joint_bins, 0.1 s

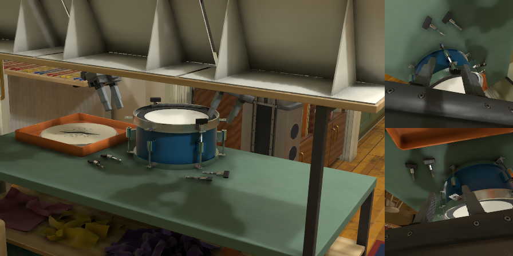R joints 95 32 -113 88 -46 20 50, 580 -158 971, 0 46 -89, -98 -17 -9, 50. L joints 99 46 -111 117 -50 -5 33, 511 208 995, 20 -36 -91, 78 -50 38, 50. Torso joints 801. Base. Camera 1732 1101 1386, -75 -61 -27, -64 77 3

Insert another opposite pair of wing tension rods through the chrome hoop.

119 125 129 114 135 134 126 116 114 135 129 124 142 123 145 117 128 128 128 128
